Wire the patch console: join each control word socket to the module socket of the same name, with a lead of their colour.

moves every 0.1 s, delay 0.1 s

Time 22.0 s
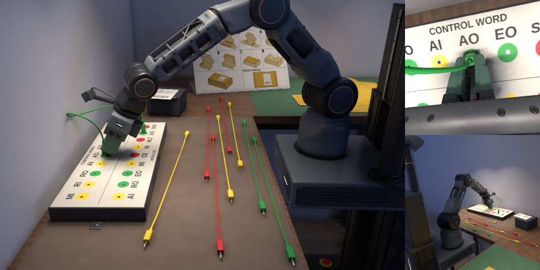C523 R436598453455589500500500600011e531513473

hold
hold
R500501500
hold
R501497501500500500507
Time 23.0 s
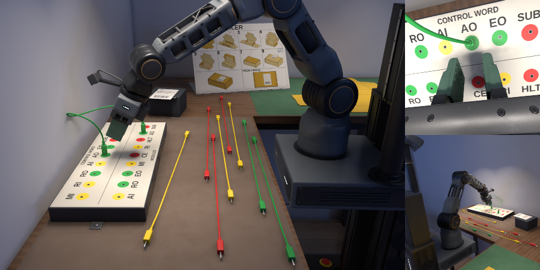C523 R442584453456590501502500600028e539506474

R529471499497522479500
R532480497494524476500
R533485496492524476500
R535489496491525477500
R536493495489525478500
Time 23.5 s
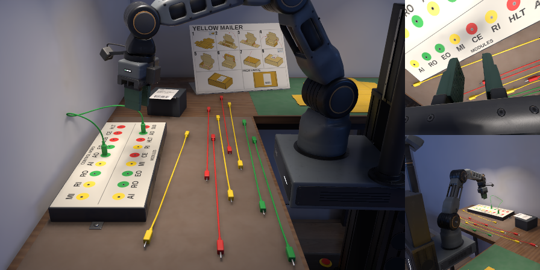C523 R457568452492600502538501592028e542505475

R536498494486524479500
R535504493484525480500
R533510493483525482500
R531514493481524483500
R527518493479524486500
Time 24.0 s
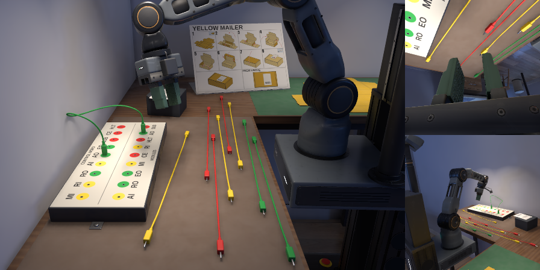C523 R478569448525591467579500561028e547501481

R524521493478525488500
R522521493477525490500
R519522494477524492500
R519525494477523494500
R518528494477522496500
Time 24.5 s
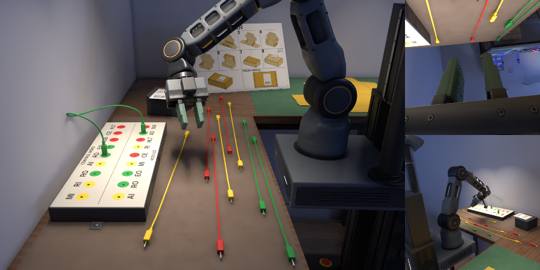C523 R491580444514562423598500518028e552498486

R516532496485516499500
R512532499493508500500
R506519499
R502506500
hold
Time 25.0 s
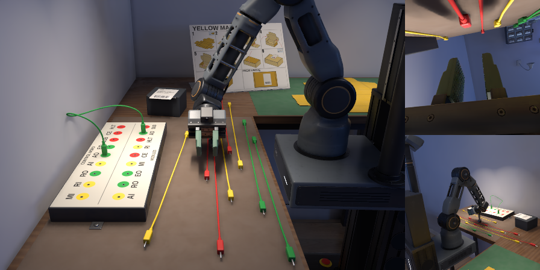C523 R497594443498545411600500498028e546501487

hold
R500511493500500500491
R500521487500501500500
R499523490
R500519496
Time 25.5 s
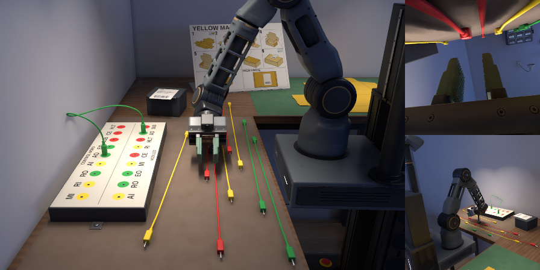C523 R497600439498545411600500497028e541504485

R500512499
hold
hold
R500500500500500500481
R500500500
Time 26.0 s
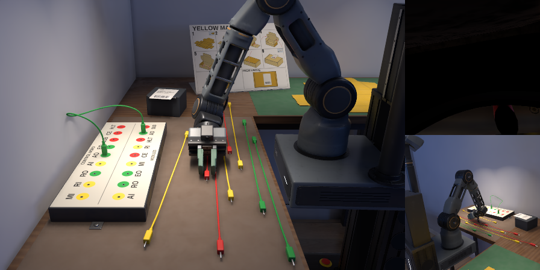C523 R497604439497545411600500497015e538506485

hold
hold
hold
hold
R494486500
R487471500501499500500
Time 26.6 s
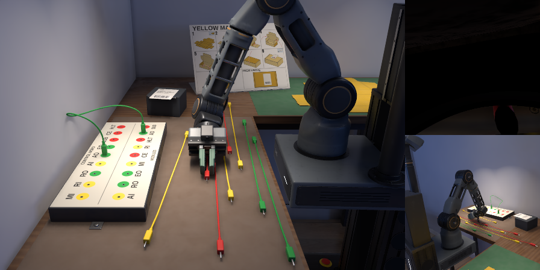C523 R497603439498545411600500497011e538506485

R482458500505495500500
R478448499510490500500
R479445499516484502500
R480445500520479504500
R482443499523476505500
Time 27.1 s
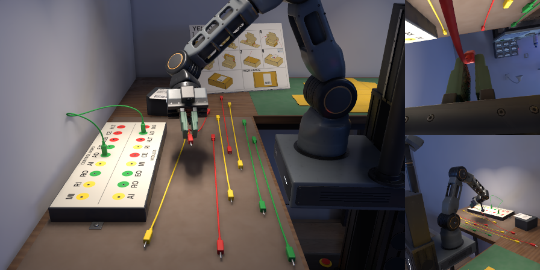C523 R485574439516565426598501522011e551499484

R486443496523476507500
R495444491522476510500
R500449491521475512500
R485466510520475514500
R463486534518476516500
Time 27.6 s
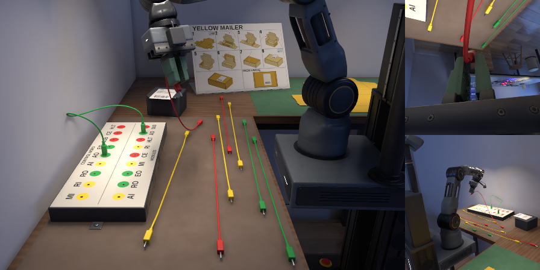C523 R481547436525591466580501560011e551500478

R451500547516475517500
R451507548515475519500
R451512546514476521500
R450517546512475522500
R453526543509474523500
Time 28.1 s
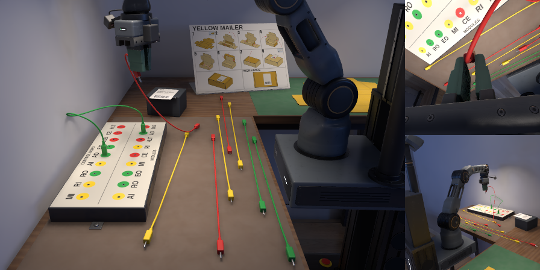C523 R453550463493600502539500592011e539506478

R459536537507475523500
R469547528505477522500
R480556518503480520500
R491561509501487514500
R497562504500493507500
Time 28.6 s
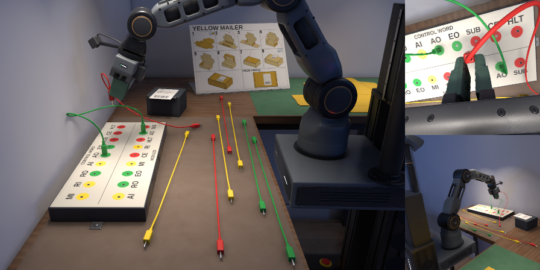C523 R438572476458591502504500600011e541504483

R497552502500497503500
R496538502
R498519501
hold
R501500500
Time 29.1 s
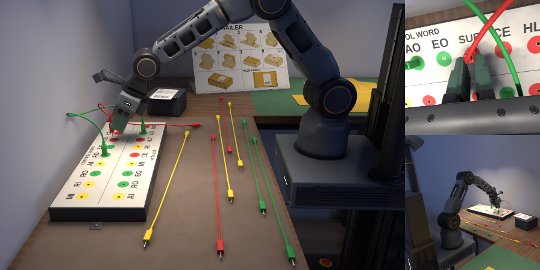C523 R437592477455589500500500600011e535509483

hold
hold
R504503501
R507506501
R503505500
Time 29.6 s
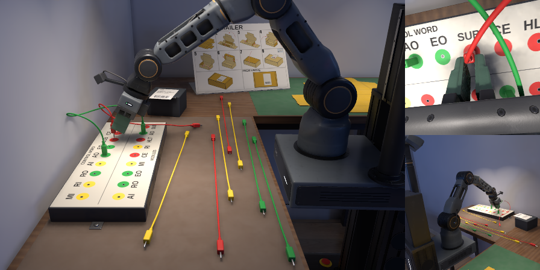C523 R438594477455589500500500600011e535508483

R497504500
R494503500
R495503500
R497502500
R498501500
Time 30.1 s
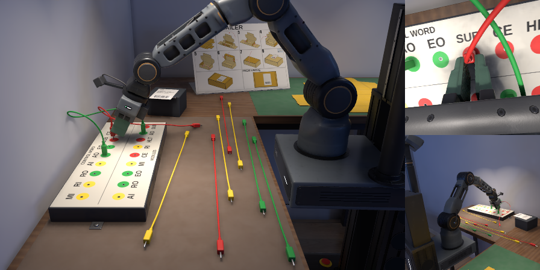C523 R437595477455589500500500600011e534509483

R499502500
R501504500
hold
hold
hold
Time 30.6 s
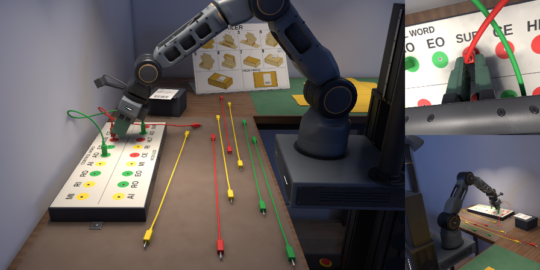C523 R437596477454589500500500600011e534509483

R502507500
R502511500
R502514500
R501516500
R500515500
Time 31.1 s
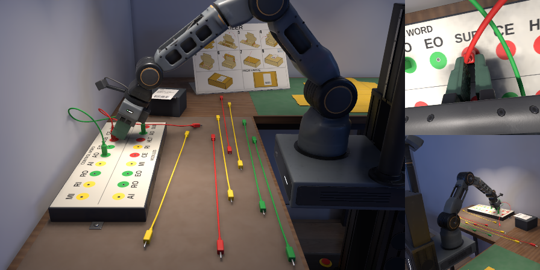C523 R437598477453588500500500600011e533510483

R500512500
R500506500
R500500500
R501499500
hold
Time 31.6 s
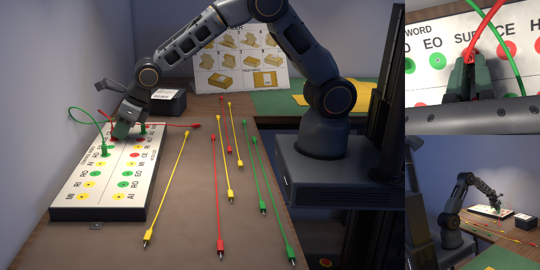C523 R437598477454589500500499600011e533510483

hold
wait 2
R501501500
R501504500499500500510
hold
R501504500500500499500
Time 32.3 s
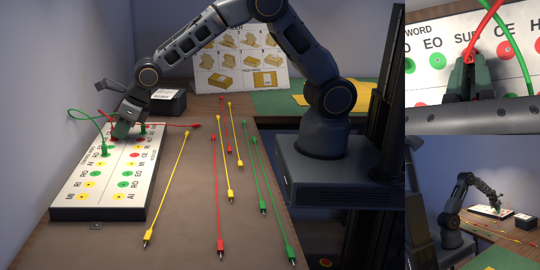C523 R437598477453588500500500600011e533510483

hold
hold
hold
R501499501500500499508
R507483502
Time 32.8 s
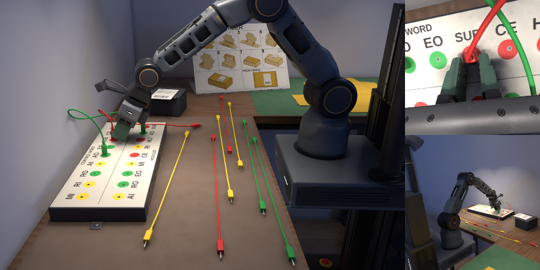C523 R437599477454589500500500600025e533510483

R514462501
R519446500500498498500
R519443501501495493509
R520448506502489484500
R523457511503483476500
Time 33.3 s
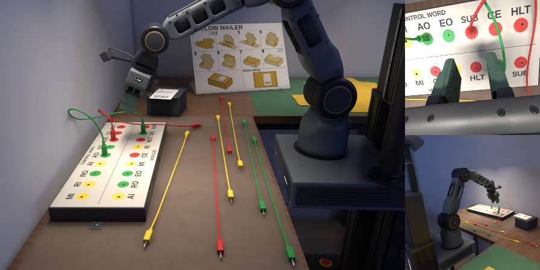C523 R447572478466594498491499600038e546501485

R528469519505480472500
R534480527508480471500
R537490532510480472500
R537496535512480473500
R537502535514480474500
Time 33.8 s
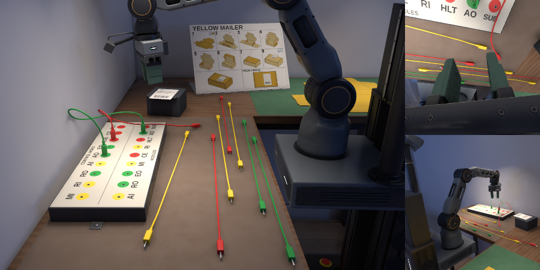C523 R463562491512599506457499590038e542503487

R536507535516480475500
R534513535518480476500
R531518533520480478500
R525526529522480480500
R519533524523479481500
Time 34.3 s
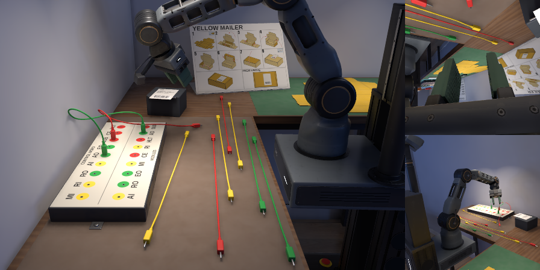C523 R482569509542578547427499568038e542503487

R513540518523480483500
R508544513521483487500
R504543507514489492500
R502536503505495497500
R501520501
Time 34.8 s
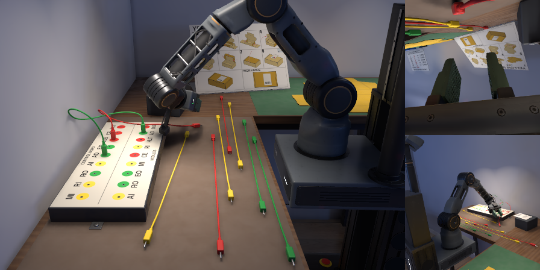C523 R488591517539545580410500544038e533510482

hold
hold
R500500500500500500500
R501501501500500500495
R504508503
R506515506
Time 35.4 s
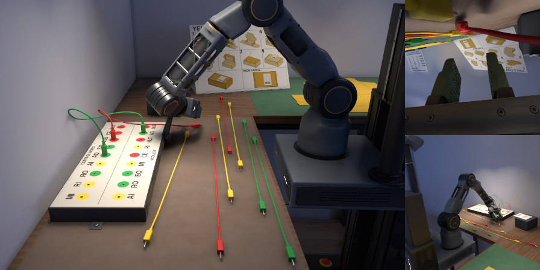C523 R488594517539545580410500543038e530513482

R506519506500501500500
R505520504
R503518502
R501513501
R501508501
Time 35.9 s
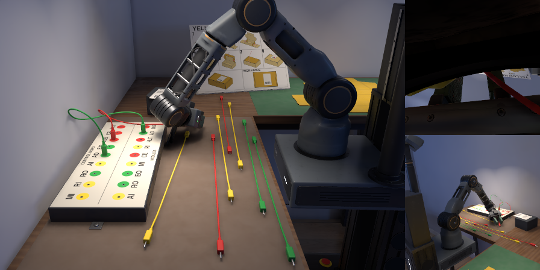C523 R491604519539546580410500544033e526516483

R501507501501500499468
hold
hold
hold
hold
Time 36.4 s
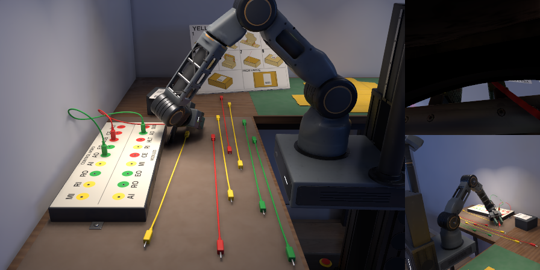C523 R491605520539549578410500544024e527516483

hold
hold
hold
hold
hold
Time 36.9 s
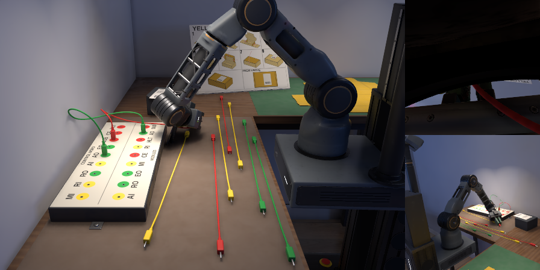C523 R491605520539549578410500544011e527516483

hold
R500488500
R500469500503501499500
R501451499496506503500
R501442498488511506500
R500440496483516511500
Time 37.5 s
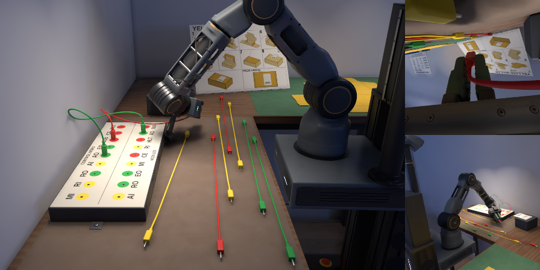C523 R491589519542552574413500550011e537507485

R498440494480520515500
R495439493479521517500
R491440492480521519500
R481446488482522521500
R470456483484521522500
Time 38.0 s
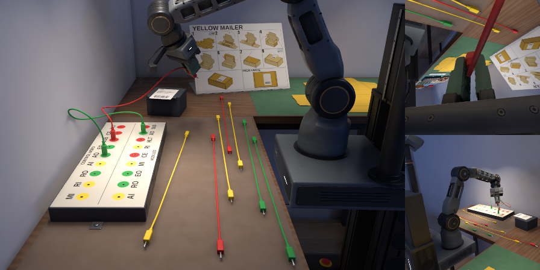C523 R487555515539586531438499579011e551499491

R455477476486521523500
R446499471488521524500
R454527475490521525500
R469550483492521527500
R483561491494521527500
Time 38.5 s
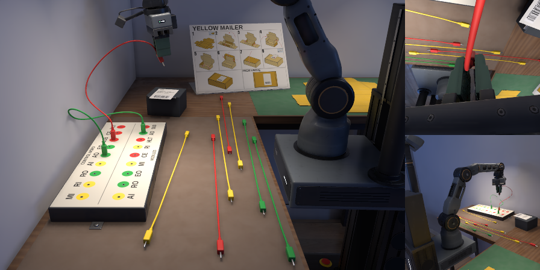C523 R466551504507600502470500596011e547501491

R490563496496518523500
R492564499498513516500
R491562501500507509500
R487549500
R485531499
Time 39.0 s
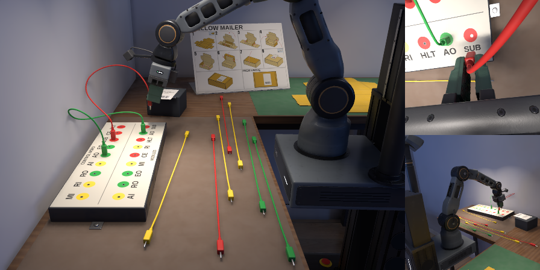C523 R458583501471596499499500600011e549500491

R491515499
R498506500500500501500
hold
hold
R500500500
